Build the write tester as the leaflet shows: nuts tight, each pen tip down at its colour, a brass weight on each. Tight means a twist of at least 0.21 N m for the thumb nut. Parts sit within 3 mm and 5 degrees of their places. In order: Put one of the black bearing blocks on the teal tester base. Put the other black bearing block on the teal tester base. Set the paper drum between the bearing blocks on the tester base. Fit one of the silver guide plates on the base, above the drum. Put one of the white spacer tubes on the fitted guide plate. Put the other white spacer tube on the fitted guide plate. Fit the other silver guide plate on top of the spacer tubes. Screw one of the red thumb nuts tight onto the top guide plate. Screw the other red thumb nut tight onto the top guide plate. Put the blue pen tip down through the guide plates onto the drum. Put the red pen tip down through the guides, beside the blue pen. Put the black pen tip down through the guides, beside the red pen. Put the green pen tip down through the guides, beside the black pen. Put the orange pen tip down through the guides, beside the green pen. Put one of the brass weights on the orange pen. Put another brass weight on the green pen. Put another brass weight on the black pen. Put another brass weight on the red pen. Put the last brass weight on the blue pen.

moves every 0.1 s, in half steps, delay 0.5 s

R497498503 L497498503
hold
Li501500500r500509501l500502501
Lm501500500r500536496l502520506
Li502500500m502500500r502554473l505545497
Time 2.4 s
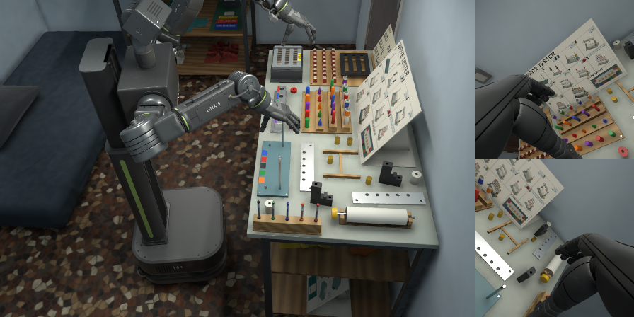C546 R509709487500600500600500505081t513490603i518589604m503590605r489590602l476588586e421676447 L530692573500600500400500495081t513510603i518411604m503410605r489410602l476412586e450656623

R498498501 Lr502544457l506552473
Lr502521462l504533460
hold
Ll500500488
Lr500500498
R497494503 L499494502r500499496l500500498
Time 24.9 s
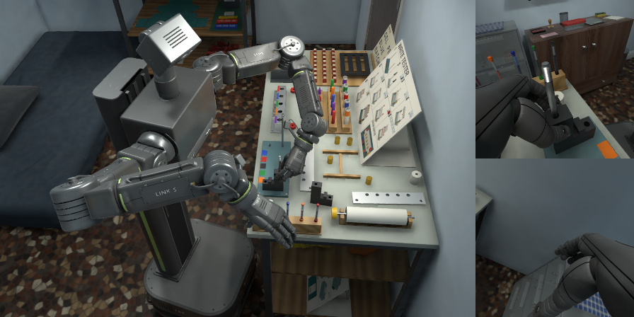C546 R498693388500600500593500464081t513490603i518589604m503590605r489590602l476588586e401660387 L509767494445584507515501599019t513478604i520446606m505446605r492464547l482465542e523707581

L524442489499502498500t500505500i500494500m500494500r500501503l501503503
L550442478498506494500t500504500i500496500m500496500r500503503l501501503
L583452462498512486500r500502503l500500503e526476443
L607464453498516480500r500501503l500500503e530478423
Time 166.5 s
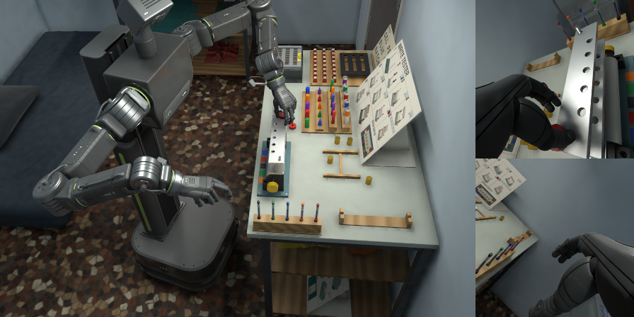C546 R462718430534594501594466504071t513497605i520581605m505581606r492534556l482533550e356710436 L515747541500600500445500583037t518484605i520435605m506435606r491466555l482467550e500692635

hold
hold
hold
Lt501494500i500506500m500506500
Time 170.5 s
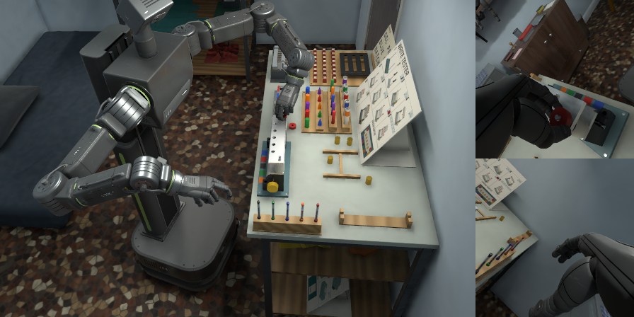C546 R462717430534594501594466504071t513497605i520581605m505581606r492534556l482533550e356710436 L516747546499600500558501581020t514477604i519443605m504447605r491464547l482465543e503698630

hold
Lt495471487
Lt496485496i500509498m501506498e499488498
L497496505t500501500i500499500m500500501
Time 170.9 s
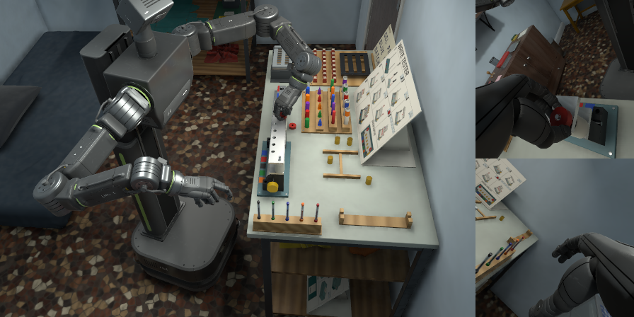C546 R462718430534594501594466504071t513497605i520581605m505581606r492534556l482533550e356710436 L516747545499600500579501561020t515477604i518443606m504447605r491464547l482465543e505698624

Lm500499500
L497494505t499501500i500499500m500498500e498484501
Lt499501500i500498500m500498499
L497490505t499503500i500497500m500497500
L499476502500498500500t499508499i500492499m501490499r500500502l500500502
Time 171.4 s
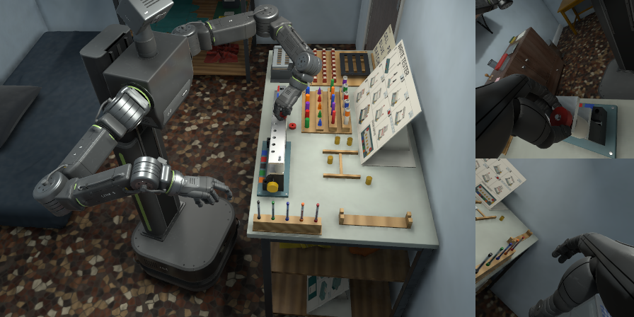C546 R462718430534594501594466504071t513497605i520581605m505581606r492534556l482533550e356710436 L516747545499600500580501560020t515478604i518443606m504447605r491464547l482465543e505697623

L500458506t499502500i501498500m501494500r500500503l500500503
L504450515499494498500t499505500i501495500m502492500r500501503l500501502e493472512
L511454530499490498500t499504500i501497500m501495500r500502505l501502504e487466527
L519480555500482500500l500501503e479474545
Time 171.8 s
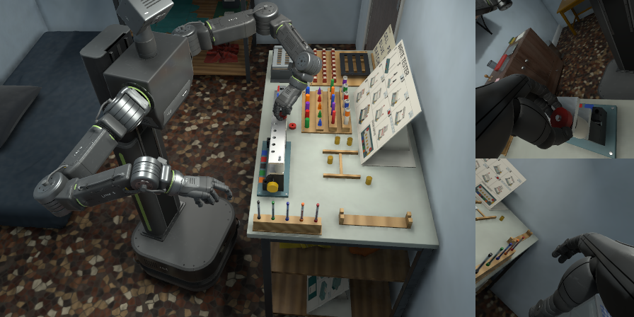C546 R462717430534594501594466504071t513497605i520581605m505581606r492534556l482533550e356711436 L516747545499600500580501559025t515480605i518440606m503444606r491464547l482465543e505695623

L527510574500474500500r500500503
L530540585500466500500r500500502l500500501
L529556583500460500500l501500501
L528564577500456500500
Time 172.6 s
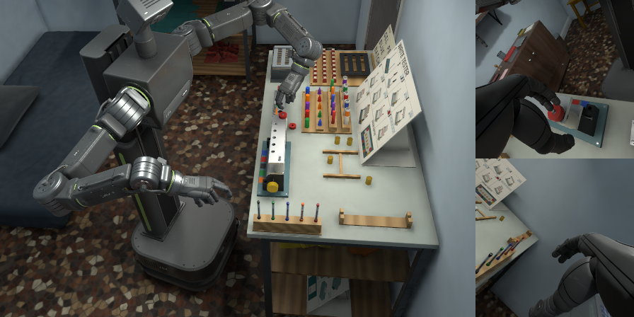C546 R462718430534594501594466504071t513497605i520581605m505581606r492534556l482533550e356711436 L520741556500600500571500570044t513489604i520432605m505432605r491466554l481466548e501690633

L512608536499464498500l501501500
L507598525500474500500
L504578513500484500500
L500548506499492498500
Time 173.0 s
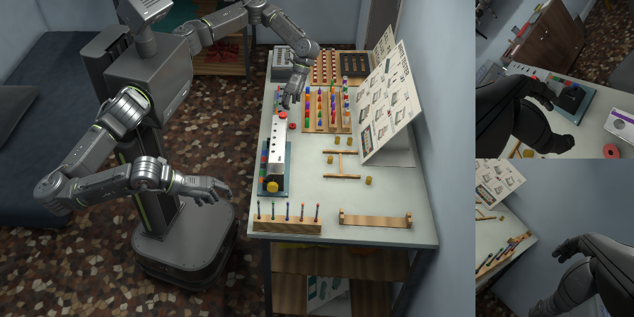C546 R462717430534594501594466504071t513497605i520581605m505581606r492534556l482533550e356711436 L525752568500600500551500586044t513489604i520432605m505432605r491466555l482466549e495696644

L499524502499496498500
hold
hold
hold
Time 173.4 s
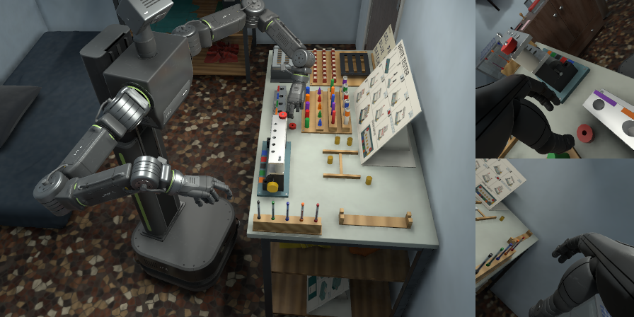C546 R462717431534594501594466504071t513497605i520581605m505581606r492534556l482533550e356710436 L527769574500600500532500595044t513489604i520432605m505432605r491466555l482467550e492702648

hold
hold
L498498501
L498498499
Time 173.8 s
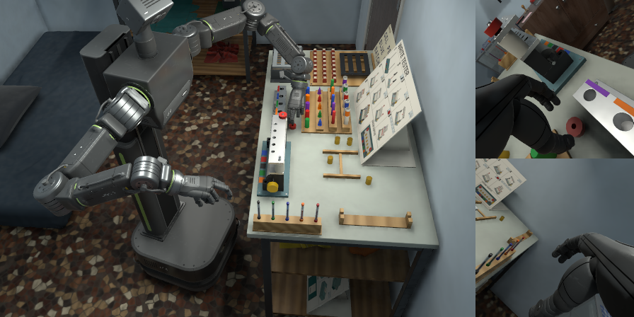C546 R462717430534594501594466504071t513497605i520581605m505581606r492534556l482533550e356710436 L528776575500600500529500596044t513489604i520432605m505432605r491466555l482467550e492704648

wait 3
L500524500e506502492
L501548502e510514485
L501562502e512520482
L499560502t500497500i500503500m500503500e508522485
L499542502t500492500i500508500m500508500
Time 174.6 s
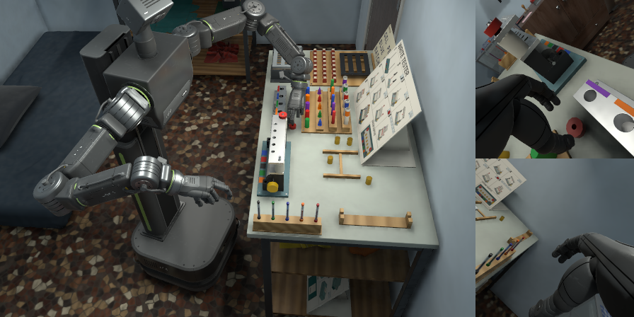C546 R462717430534594501594466504071t513497605i520581605m505581606r492534556l482533550e356710436 L528776574500600500529500596044t513489604i520432605m505432605r491466555l482467550e492704648

L498522501t500488500i500512500m500512500
L498508501t499489500i500512500m500512500
Lt500491500i500506500m500505500
Lt500501500i500501500m500501500
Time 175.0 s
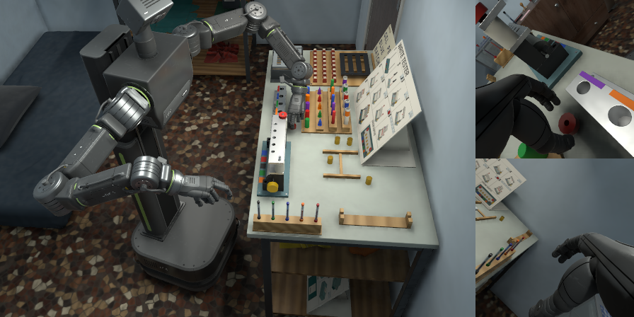C546 R462717430534594501594466504071t513497605i520581605m505581606r492534556l482533550e356710436 L528783574500600500529500596044t513489604i520432605m505432605r491466555l482467550e493706646

Lt501493498i500504498m500503498r500500499
Lt502486496i499508498m500507497r500500497l500500498
Lt502480494i499510497m500509496
Lm500508497l501500498
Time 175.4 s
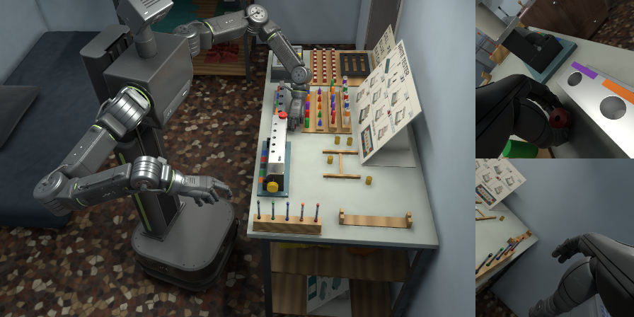C546 R462717430534594501594466504071t513497605i520581605m505581606r492534556l482533550e356711436 L528787574500600500529500596024t512480605i520443606m505444606r491466555l482467550e494708645

Lt502481494i498511497m500509497r500500498l501499498
L499486498t503480494r500500498
L500466494500498500500i498512497r500500498l500500498
L503442474500492500500
L509426443500486500500r500500498l500500498
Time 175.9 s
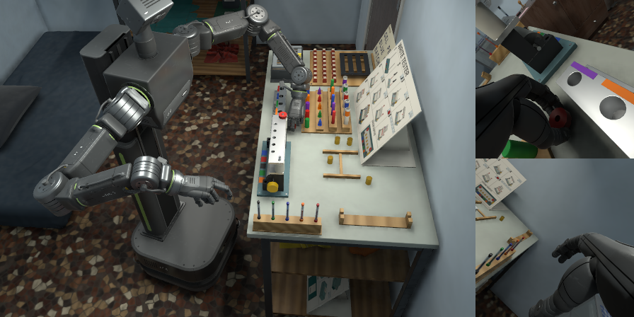C546 R462717430534594501594466504071t513497605i520581605m505581606r492534556l482533550e356711436 L528787574500600500529500596022t513479604i520444605m505445605r491466553l482467548e494708645

L515420413500478500500e529462461
L519422391500472500500e538458444
L519426381500464500500t502479493r500499498l500499499e539454433
L516430377500458500500e537446425
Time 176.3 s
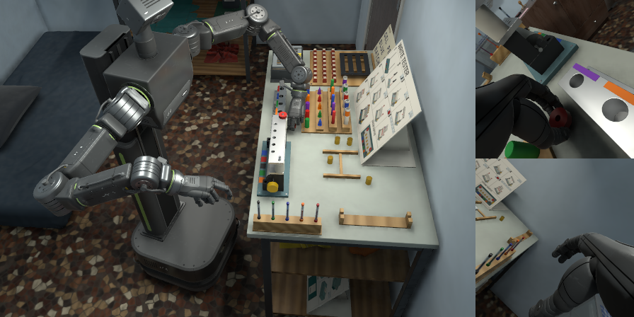C546 R462717430534594501594466504071t513497605i520581605m505581606r492534556l482533550e356711436 L528785574500600500528500596021t513478604i520444605m506445605r492466551l483467546e494707645

L511434383498454501500e532438422
L504436389498450499500e527428418
L496438395498450499500e519422418
L487440400498450499500e512424418
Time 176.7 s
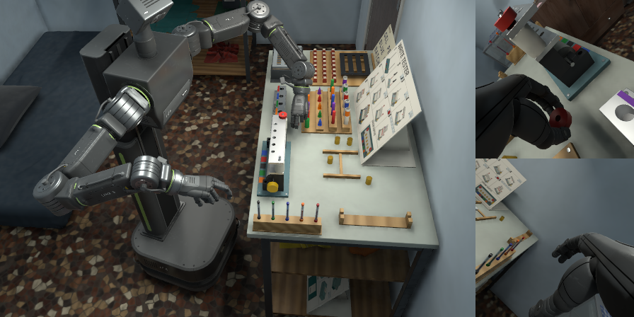C546 R462717431534594501594466504071t513497605i520581605m505581606r492534556l482533550e356710436 L530773562500600501518499598021t513479604i520444606m506445605r492466549l482467544e497702640

L477442403498450499500e509442421
L468442401498448501500e507456421
L458440400498448501500
L446436397498450501500
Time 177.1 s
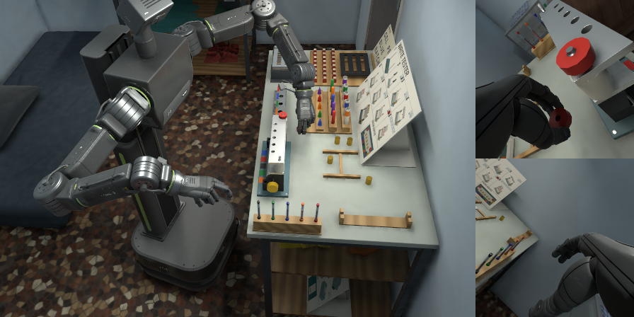C546 R462718430534594501594466504071t513497605i520581605m505581606r492534556l482533550e356711436 L533763542500600501493499600021t513478604i520444606m506445605r492465548l482466543e503692628

L438434395498454499500
L429434393498458499500
L428442398498464499500e477456388
L430456405498472501500e474466393
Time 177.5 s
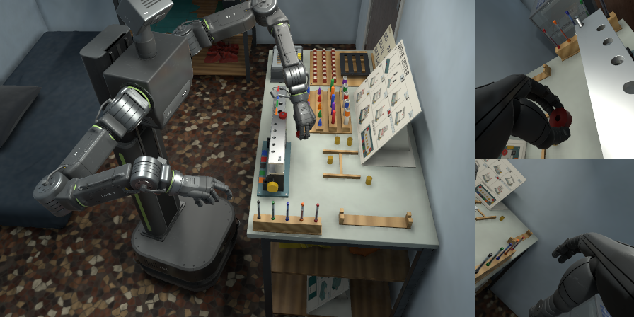C546 R462717430534594501594466504071t513497605i520581605m505581606r492534556l482533550e356711436 L530753526500600501466499594021t513478604i520444606m506445605r492465548l482466543e505682615

L444478424498480501500e477480411
L462504452
L479516477
L492516494
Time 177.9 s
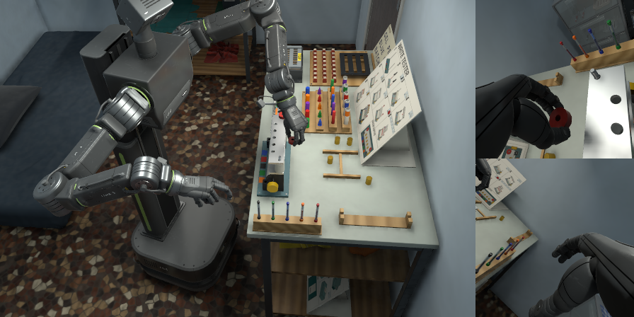C546 R462718430534594501594466504071t513497605i520581605m505581606r492534556l482533550e356711436 L520743508500600501443500582021t513478604i520444606m506445605r492465548l482466543e504674599

L496508501t503480493i498512496m499509497r500499499l500499499
hold
hold
hold
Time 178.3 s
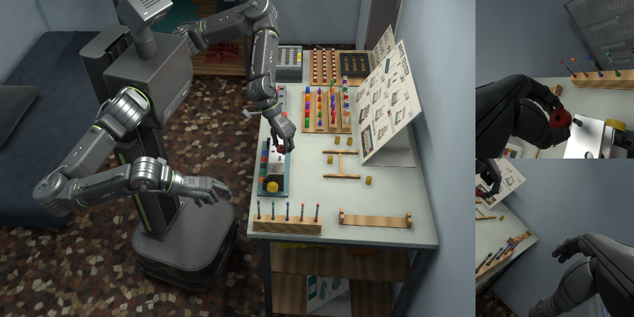C546 R462718430534594501594466504071t513497605i520581605m505581606r492534556l482533550e356710436 L511738494500600500432500574021t513478604i520444606m506445605r492465548l482466543e500670584

hold
L499498502500498500500
L499500504
L500502506498498501500
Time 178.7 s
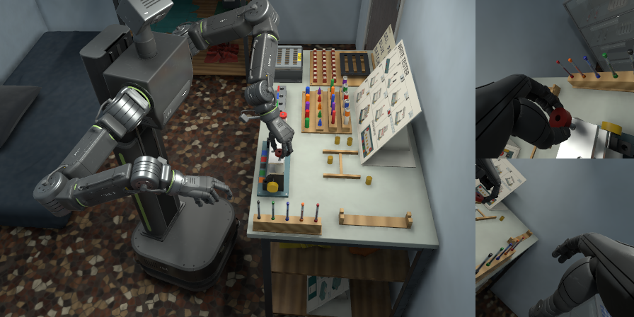C546 R462717430534594501594466504071t513497605i520581605m505581606r492534556l482533550e356710436 L510740493500600500432500573021t513478604i520444606m505445605r492465547l482465543e500671582

L500506506
L502508506
L501510504
L499510504
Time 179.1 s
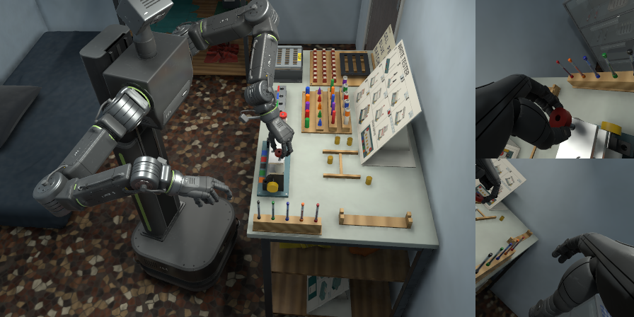C546 R462718430534594501594466504071t513497605i520581605m505581606r492534556l482533550e356710436 L510740493500600500431500573021t514478604i520444606m505445605r492464547l482465543e500671582

L499510502
L499512502
L499512502
L499512502
